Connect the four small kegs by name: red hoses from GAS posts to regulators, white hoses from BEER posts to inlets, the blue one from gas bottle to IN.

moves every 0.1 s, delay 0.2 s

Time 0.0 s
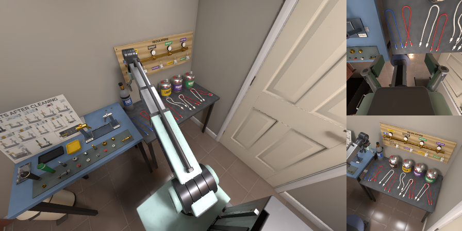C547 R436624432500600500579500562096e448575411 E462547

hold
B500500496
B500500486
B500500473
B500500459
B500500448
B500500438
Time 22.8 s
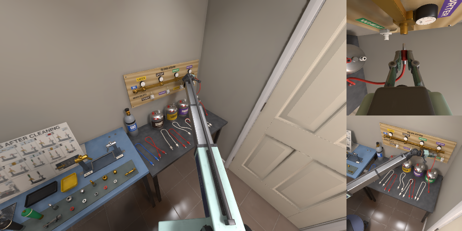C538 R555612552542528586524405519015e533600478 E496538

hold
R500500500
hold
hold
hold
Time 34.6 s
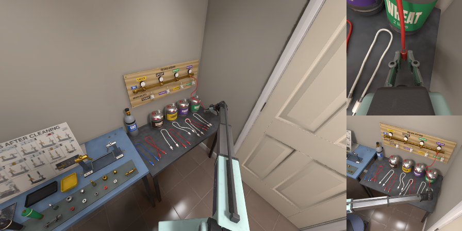C538 R596700525448567553558483579015e618659471 E496538

R489489497501501503500
R478477494502503504500
R469467492502505506500
R458457489503506508500
R451450488504506510500
R447449488504506510500
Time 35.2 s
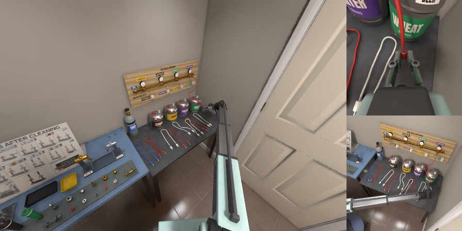C538 R590694523447564555561485577015e613655468 E496538

R446449490505507511500
R442452494505507511500
R440456497504506511500
R436460502504506511500
R435463505504506511500
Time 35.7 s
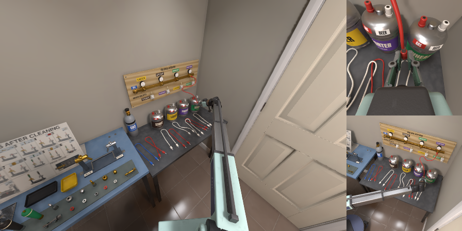C538 R567672518444552564571490570015e593641458 E496538

R435467507504505511500
R438471508504505510500
R446480510504504509500
R455490511503503507500
R468502513
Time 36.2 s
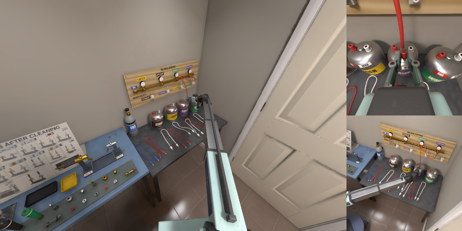C538 R539656520442539572577498563015e569634455 E496538

R479510513501501502500
R489512510
R494510507
hold
hold
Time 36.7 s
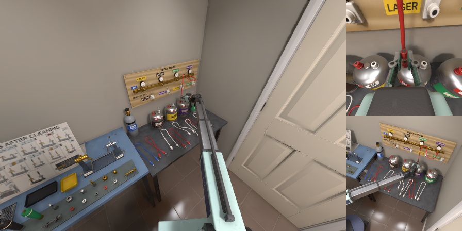C538 R525656526442533575579502561015e556637458 E496538

hold
hold
R500502500
R500504500
R499506501
R499507501
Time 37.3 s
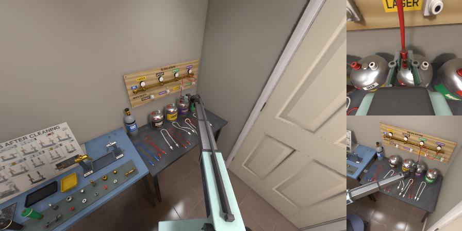C538 R524658526442533575579502561015e556638459 E496538

R499507500
R500507500
R500506500
R500506500
R500507500
